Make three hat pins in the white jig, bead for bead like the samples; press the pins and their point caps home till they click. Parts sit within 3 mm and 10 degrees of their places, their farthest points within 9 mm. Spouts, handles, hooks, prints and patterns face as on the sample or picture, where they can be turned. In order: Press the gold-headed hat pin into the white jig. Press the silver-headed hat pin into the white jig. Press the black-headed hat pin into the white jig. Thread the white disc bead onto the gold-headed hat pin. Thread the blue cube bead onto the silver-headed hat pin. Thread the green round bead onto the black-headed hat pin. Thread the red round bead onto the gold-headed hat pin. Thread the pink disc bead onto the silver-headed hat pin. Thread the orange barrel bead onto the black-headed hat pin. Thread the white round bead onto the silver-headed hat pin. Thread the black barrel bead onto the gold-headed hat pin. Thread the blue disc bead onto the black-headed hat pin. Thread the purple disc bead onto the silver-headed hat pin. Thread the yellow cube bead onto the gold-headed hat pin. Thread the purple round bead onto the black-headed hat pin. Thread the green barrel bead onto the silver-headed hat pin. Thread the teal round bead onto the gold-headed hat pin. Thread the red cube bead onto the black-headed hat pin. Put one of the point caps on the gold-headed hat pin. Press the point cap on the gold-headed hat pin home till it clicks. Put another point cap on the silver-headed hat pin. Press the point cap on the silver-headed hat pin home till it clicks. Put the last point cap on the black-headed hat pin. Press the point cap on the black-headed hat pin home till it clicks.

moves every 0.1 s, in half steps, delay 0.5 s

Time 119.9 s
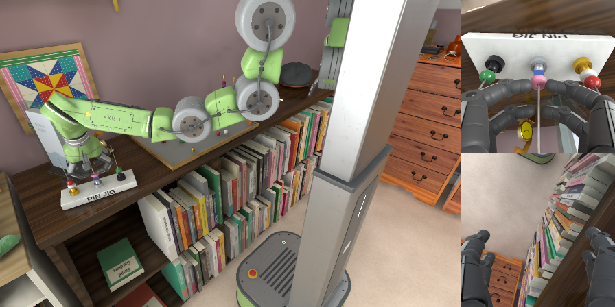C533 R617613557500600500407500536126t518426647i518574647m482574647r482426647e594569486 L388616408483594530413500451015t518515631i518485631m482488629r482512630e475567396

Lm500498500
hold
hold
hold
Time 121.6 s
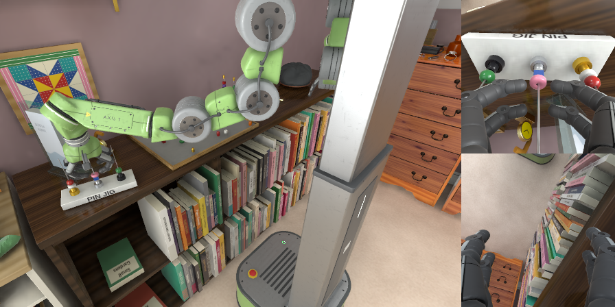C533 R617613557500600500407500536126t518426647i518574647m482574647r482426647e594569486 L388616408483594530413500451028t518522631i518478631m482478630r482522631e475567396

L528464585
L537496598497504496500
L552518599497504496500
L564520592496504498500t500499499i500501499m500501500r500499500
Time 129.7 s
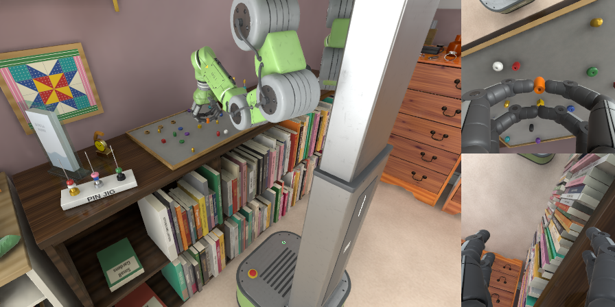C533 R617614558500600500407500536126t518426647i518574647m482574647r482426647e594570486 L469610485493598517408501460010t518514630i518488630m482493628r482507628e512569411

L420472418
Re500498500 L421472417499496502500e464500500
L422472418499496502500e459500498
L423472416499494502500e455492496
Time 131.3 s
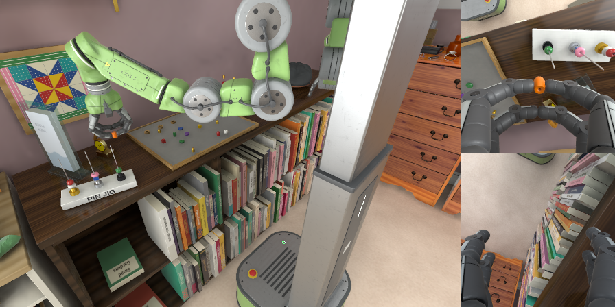C533 R617613557500600500407500536126t518426647i518574647m482574647r482426647e594569486 L405590420492598516413500450009t518514631i518488631m482493628r482507628e483557404

hold
hold
hold
L503500499
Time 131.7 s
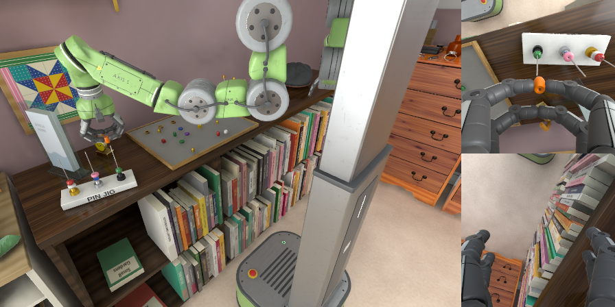C533 R617613557500600500407500536126t518426647i518574647m482574647r482426647e594569486 L402591417491598515413500450009t518514631i518488631m482493628r482507628e480558403

hold
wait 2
L503508499
L504516500
L504518500
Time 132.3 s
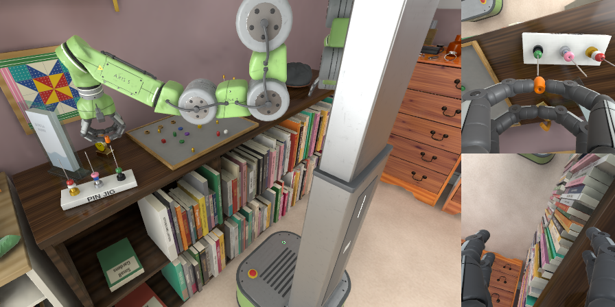C533 R617613557500600500407500536126t518426647i518574647m482574647r482426647e594569486 L402591417491598515413500450009t518514631i518488631m482493628r482507628e480558403

L503518499
L501524498
L501536498
L503552499
L503564499
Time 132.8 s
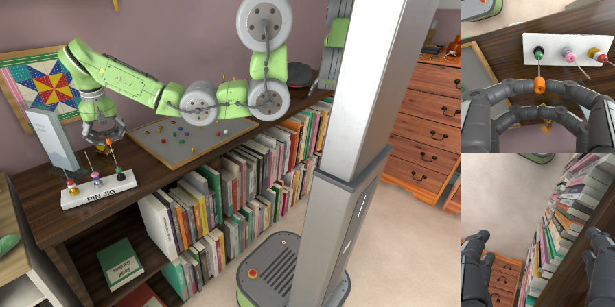C533 R617613557500600500407500536126t518426647i518574647m482574647r482426647e594569486 L403594417491598515413500450009t518514631i518488631m482493628r482507628e480559403

L503566499
L501560498502500501500
L501546498
L503532499t500497498i500505497
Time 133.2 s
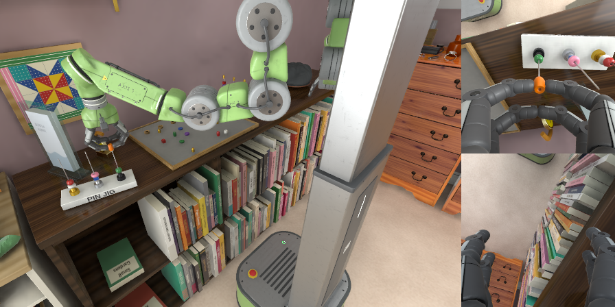C533 R617613557500600500407500536126t518426647i518574647m482574647r482426647e594569486 L403600417491598515413500450009t518514631i518488631m482493628r482507628e481562403

L503516499t500499499i500502499m500501500r500499500
Lt500501500i500499500m500499500r500501500
Lt500501500i500499500m500498500r500502500
Lt500502500i500498500m500498500r500502500
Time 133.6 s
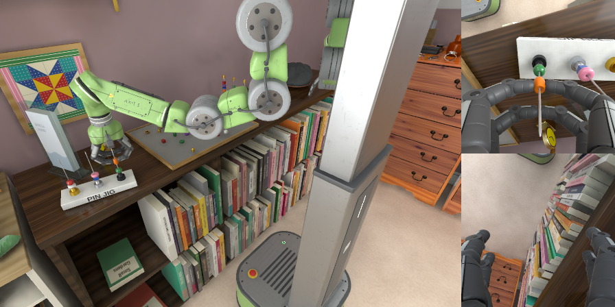C533 R617613557500600500407500536126t518426647i518574647m482574647r482426647e594569486 L403613417491598516413500450009t518514631i518488631m482493628r482507628e483569402

Lt500503500i500498500m500497500r500503500
Lt500505500i500494500m500492501r500507501
Lt500503500i500495500m500492502r500508502
Lt500501500m500493502r500507502
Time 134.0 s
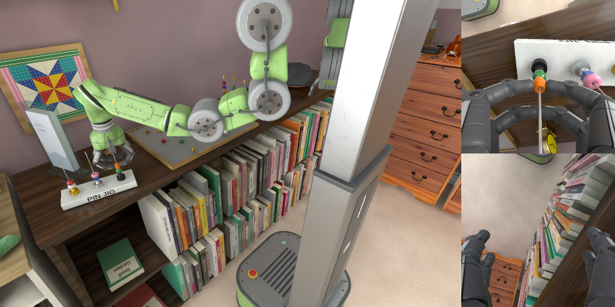C533 R617613557500600500407500536126t518426647i518574647m482574647r482426647e594569486 L403616417491598516413500450012t518515631i518487631m482493628r482507628e484571402

Lm500496501
hold
Lt500499500
hold
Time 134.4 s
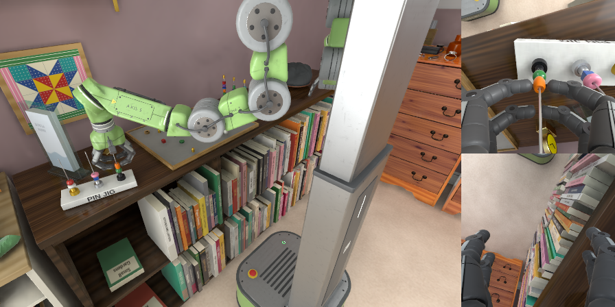C533 R617613557500600500407500536126t518426647i518574647m482574647r482426647e594569486 L403616417491598516413500450021t518519631i518483631m482486629r482514629e484571402

Lr500501501
hold
Lm500499500r500501500
hold
L501496498
L501476498
L502456505
L498456537502498501500
L495472573503496504500t500501500
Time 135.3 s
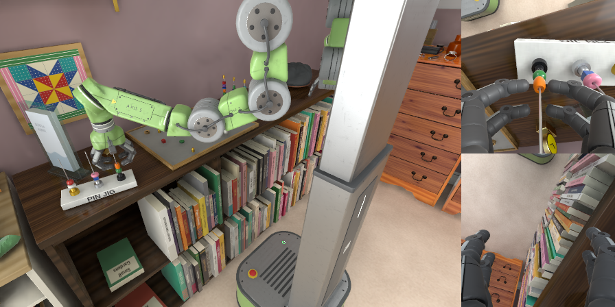C533 R617613557500600500407500536126t518426647i518574647m482574647r482426647e594569486 L403616417491598516413500450021t518518631i518481631m482482630r482518631e484571402

L493488597505494504500
L490500607506494505500r500501500
L489506608508492506500
L494508608509490509500i500499500m500499500
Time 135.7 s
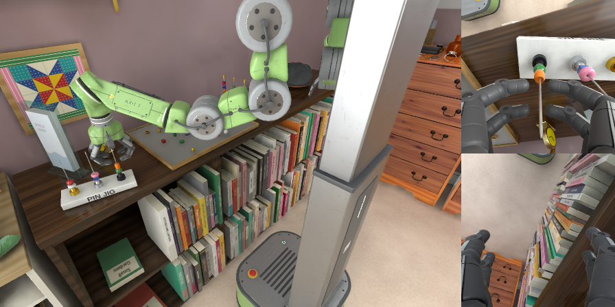C533 R617613557500600500407500536126t518426647i518574647m482574647r482426647e594569486 L403611418491598516413500450021t518518631i518481631m482481630r482518631e483569402

L505508609509490509500
L520508605511490510500t500501500r500501500
L541508598513488511500
L562510586513488511500i500499500m500499500
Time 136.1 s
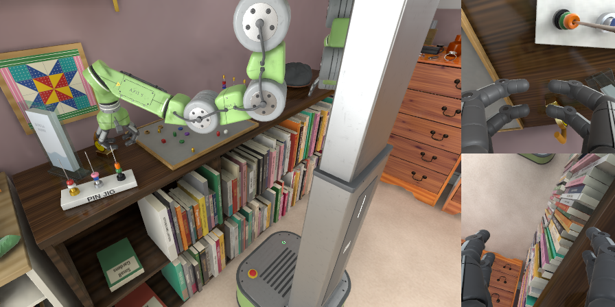C533 R617613558500600500407500536126t518426647i518574647m482574647r482426647e594569486 L401609439487597518415499447022t518519631i518481631m482481630r482519631e482568408

L582512569511488510500
L596512554511488510500t500501500r500501500
L602512541510490507500
L605512536510490507500m500499500
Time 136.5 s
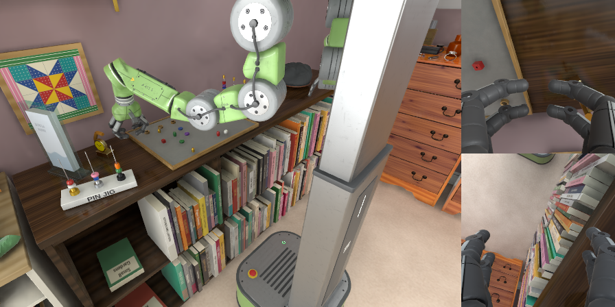C533 R616613557501600500407500536126t518426647i518574647m482574647r482426647e594569486 L402611461480595523420498440023t518520631i518480631m482481630r482520631e483569415

L606514534510490507500
L607514532510492507500i500499500
L607512532508492506500
L607512532508490506500
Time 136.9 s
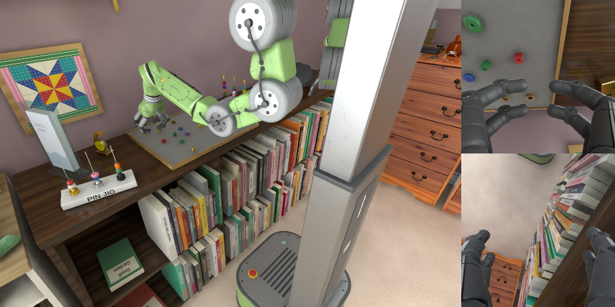C533 R617614558500600500407500536126t518426647i518574647m482574647r482426647e594569486 L420613475471592528426497433025t518520631i518480631m482480630r482520631e496575415

L607514532510490507500
L605514531510492507500t500501500m500499500r500501500
L606514534510492507500
L604512533508490506500i500499500
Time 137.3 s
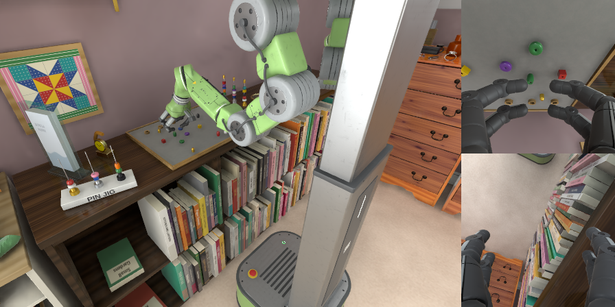C533 R617614558500600500407500536126t518426647i518574647m482574647r482426647e594569486 L444616483463587531431497427026t518521631i518479631m482479630r482521631e514579405

L600512531509490504500t500501500r500501500
L591512529509492504500
L570510521507494504500
L548506512
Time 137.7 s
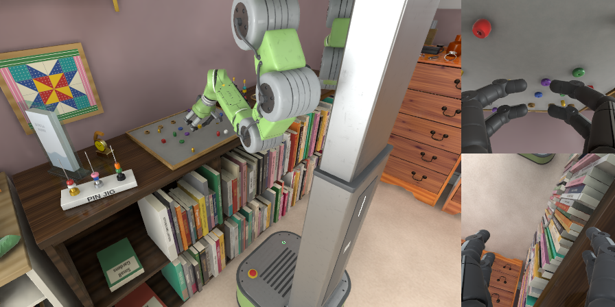C533 R617614558500600500407500536126t518426647i518574647m482574647r482426647e594569486 L466619490456583534437498423027t518521631i518479631m482478631r482521631e519580398

L524502505502498501500
hold
hold
hold
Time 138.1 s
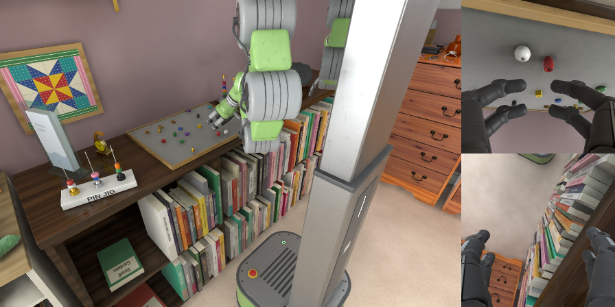C533 R617614558500600500407500536126t518426647i518574647m482574647r482426647e594569486 L483621496451580535441499419028t518522631i518478631m482478631r482522631e518581397

hold
hold
L499498497
hold
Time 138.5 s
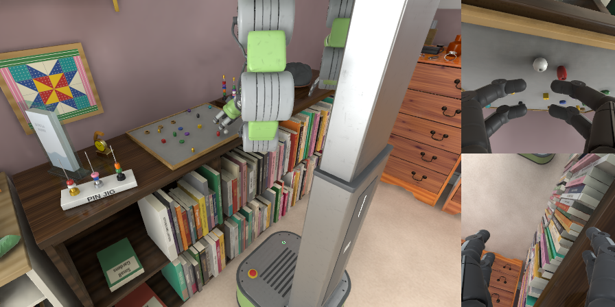C533 R617614558500600500407500536126t518426647i518574647m482574647r482426647e594569486 L487621497449579535443500418029t518522631i518478631m482478631r482522631e518581398

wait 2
L500516496
L500532496
L500540496
L500534496
L500522496
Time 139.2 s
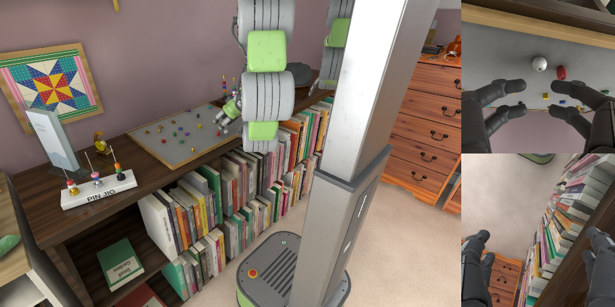C533 R617614558500600500407500536126t518426647i518574647m482574647r482426647e594569486 L487621497449579535443500418029t518522631i518478631m482478631r482522631e518581398

hold
hold
Lt500497500i500503500m500503500r500497500
Lt500494500i500505500m500505500r500491500
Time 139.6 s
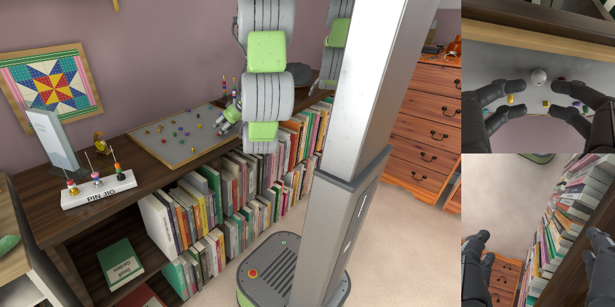C533 R617614558500600500407500536126t518426647i518574647m482574647r482426647e594569486 L487627497449579535443500418029t518522631i518478631m482478631r482522631e518582398

Li500505500r500495500
Li500505500m500505500r500495500
Lt500498500i500505500m500505500r500495500
Lt500498500i500505500m500505500
Lt500501499i500502499m500501499r500498499
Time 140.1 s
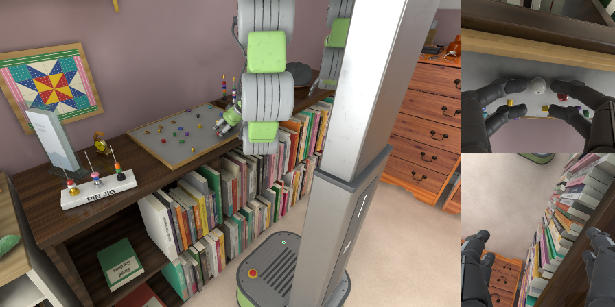C533 R617614558500600500407500536126t518426647i518574647m482574647r482426647e594569486 L487629497450579535443500418026t518521631i518479631m482479631r482521631e518582397

Lt500500498i500504497m500502498r500498497
Lt500499498i500503497r500499498
Lt500496499i500504499m500503499r500497499
Lm500502500r500498500
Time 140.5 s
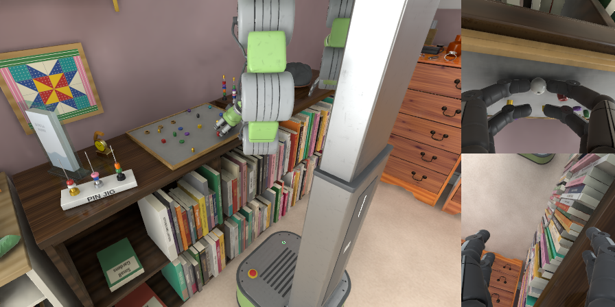C533 R617614558500600500407500536126t518426647i518574647m482574647r482426647e594569486 L487629497450579535443500418017t518517631i518484631m482485631r482514631e518582397

hold
Lt500498499
L499496497
L496476498
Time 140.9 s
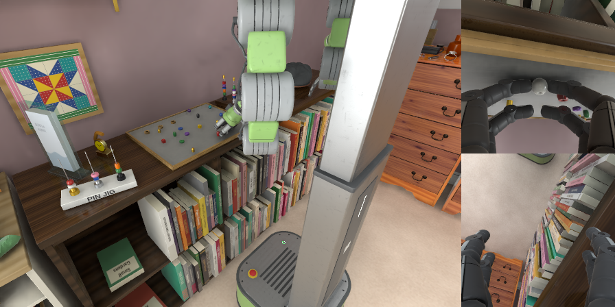C533 R617614558500600500407500536126t518426647i518574647m482574647r482426647e594569486 L487629496450579535443500418016t518517630i518485630m482487629r482512629e518582397

L488454497e500498500
L466434492500502500500e501494498
L438428485500504500500e504492497
L415436483500506500500e505492498
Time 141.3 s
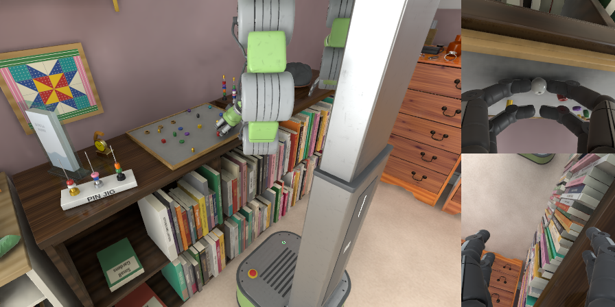C533 R617614558500600500407500536126t518426647i518574647m482574647r482426647e594569486 L487629496450579535443500418015t518516630i518485631m482489629r482510629e518582397

L401456479500508500500
L393470477500510500500
L392476474500510500500
L393478472499508502500
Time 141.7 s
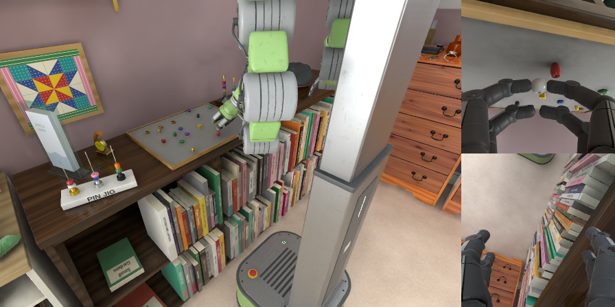C533 R617613558500600500407500536126t518426647i518574647m482574647r482426647e594569486 L480617496450579536441500419015t518516630i518485631m482489629r482510629e518581397

L393476468501508503500
L397476461501510503500
L400476453499510502500t500498500i500505497
L403476448499510502500m500501500r500499500
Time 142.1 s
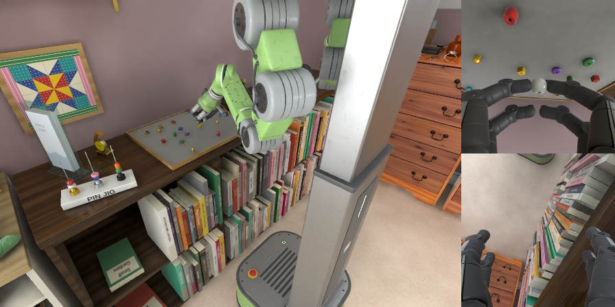C533 R617613557500600500407500536126t518426647i518574647m482574647r482426647e594569486 L462611492453579539436501423015t518516630i518485631m482489629r482510629e519580398

L406474443500510500500t500497499i500506497
L412474435500510500500t500497499i500505498
L416474430500510500500
L421476424499510502500
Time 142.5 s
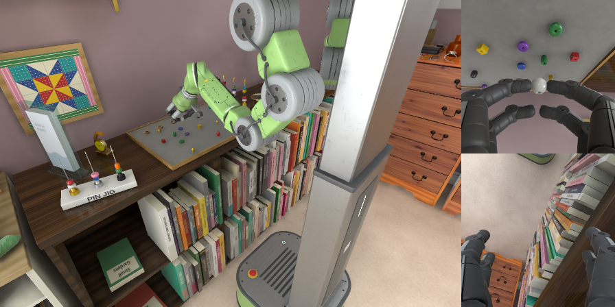C533 R617614558500600500407500536126t518426647i518574647m482574647r482426647e594569486 L438606484456579543431500428015t518516630i518485631m482489629r482510629e515580403

L427476417499510502500
L434476412500510500500
L438474408500510500500
L445476404500510500500
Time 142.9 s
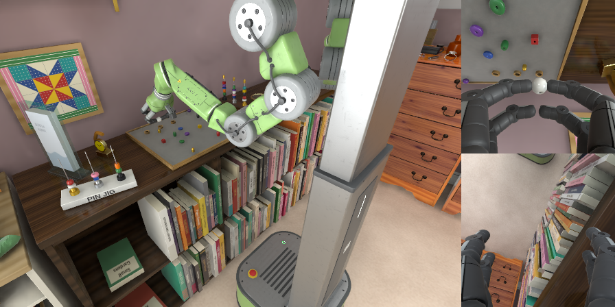C533 R617614558500600500407500536126t518426647i518574647m482574647r482426647e594569486 L421601474459579546426501433015t518517631i518486630m482490629r482509629e509578406

L451476400499510502500
L457478397499508502500
L462478395500508500500
L467478395498508499500
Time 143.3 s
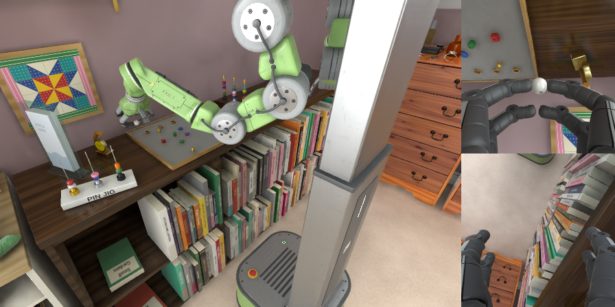C533 R617613557500600500407500536126t518426647i518574647m482574647r482426647e594569486 L406596457463579549421501439015t518517631i518486630m482490629r482509629e500576406

L467478395498508499500
L470484401500508500500
L473492409500506500500
L482502433
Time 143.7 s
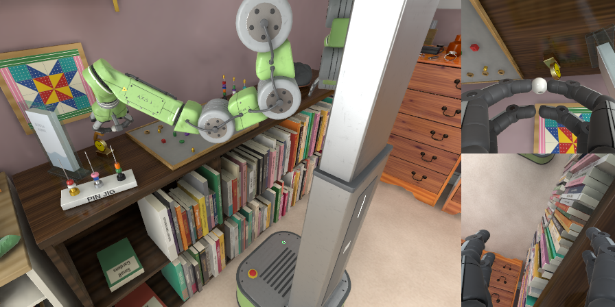C533 R617613557500600500407500536126t518426647i518574647m482574647r482426647e594569486 L396592437466578552417500445015t518517631i518486630m482490629r482509629e490572402

L488508456
L496508480
L501502494
hold
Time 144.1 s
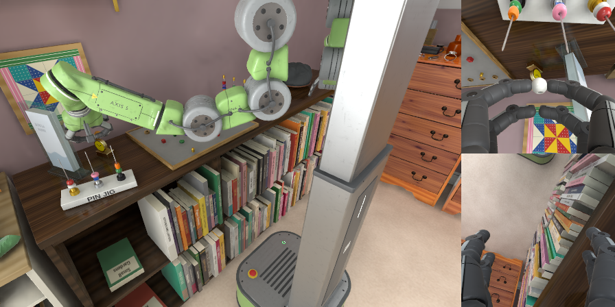C533 R617613557500600500407500536126t518426647i518574647m482574647r482426647e594569486 L389588416470578554413501450015t518517631i518486630m482490629r482509629e481566395

hold
hold
hold
L503500499
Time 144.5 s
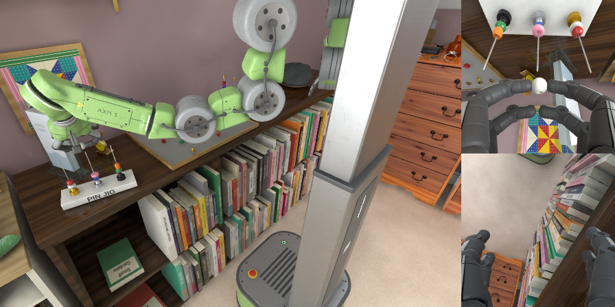C533 R616613557500600500407500536126t518426647i518574647m482574647r482426647e594569486 L387590408470579554413501451015t518517631i518486630m482490629r482509629e477564391

L504498500
L504498500
hold
hold
hold
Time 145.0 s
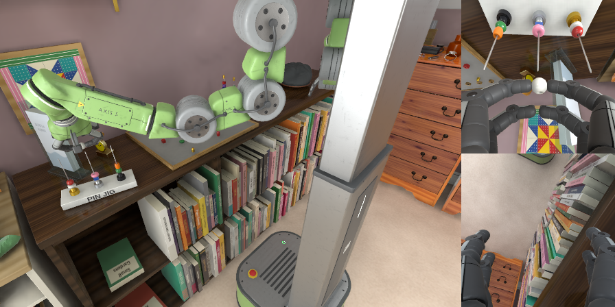C533 R617613557500600500407500536126t518426647i518574647m482574647r482426647e594569486 L387590409470579554413500450015t518517631i518486630m482490629r482509629e477565391

L503508499
L504518497
L504522497
L503522499
L503536499
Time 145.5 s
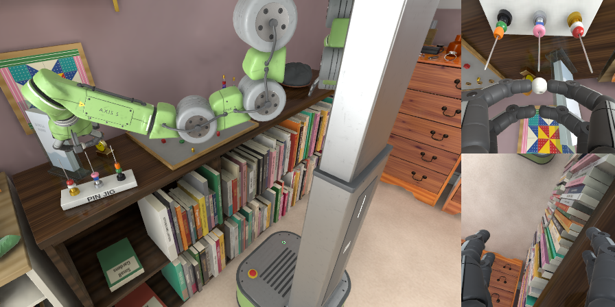C533 R616613557500600500407500536126t518426647i518574647m482574647r482426647e594569486 L387590409470579554413500450015t518517631i518486630m482490629r482509629e478565391

L503554499
L503570499t500496498i500504499
L503572499
L503560499
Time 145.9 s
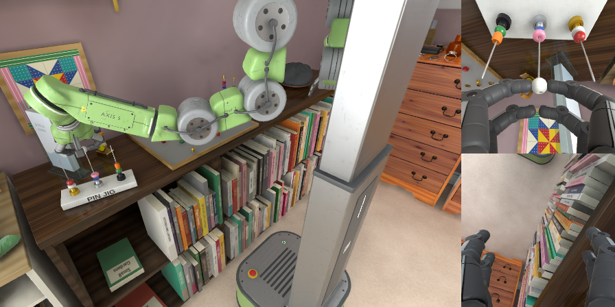C533 R616613557500600500407500536126t518426647i518574647m482574647r482426647e594569486 L387593409470579554413501450015t518517631i518486630m482490629r482509629e478566391

L503542499t500498499i500503499
L503520499t500499500i500501499
Lt500501500i500500499m500499500r500501500
L503498499t500502500i500499499m500498500r500502500
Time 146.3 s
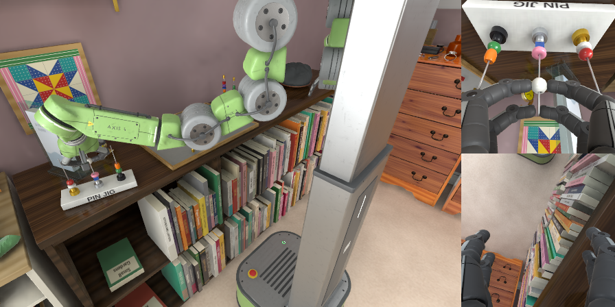C533 R617613557500600500407500536126t518426647i518574647m482574647r482426647e594569486 L387605409470579554413501451015t518516631i518485631m482490629r482509629e480570391

Lt500503500i500498500m500497500r500503500
Lt500503500i500497500m500497500r500503500
Lt500505500i500495500m500493501r500508501
Lt500503500m500492501r500509501
